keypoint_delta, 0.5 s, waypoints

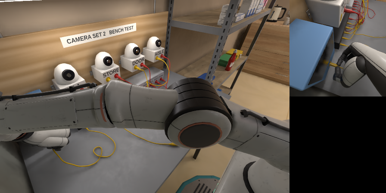R -383 472 312, -54 84 8, 67 37 64, 0, tips 24 56 154, 26 77 156, 10 64 89, -14 61 80, -31 59 72. Base. Camera 1344, 0 63 78, 100 0 0

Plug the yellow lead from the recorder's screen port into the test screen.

R494498505497498497502502503t504524486i505476485m500499500r500500500l501499500 B500500500
